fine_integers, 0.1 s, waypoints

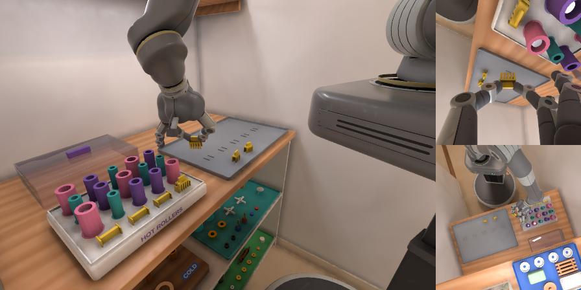R 428 285 158, 39 -35 -85, 65 76 -2, 19, tips 0 -24 175, 30 95 176, 0 18 178, -30 95 176. Base. Camera -97 494 392, 79 -44 -43, -49 -87 -2
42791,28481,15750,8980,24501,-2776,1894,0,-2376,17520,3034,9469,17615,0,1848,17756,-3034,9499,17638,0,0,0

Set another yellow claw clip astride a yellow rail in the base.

41213,30770,16151,7296,24803,-2418,413,0,-1899,17422,3034,9477,17608,0,1133,17558,-3034,9464,17654,124,4,11
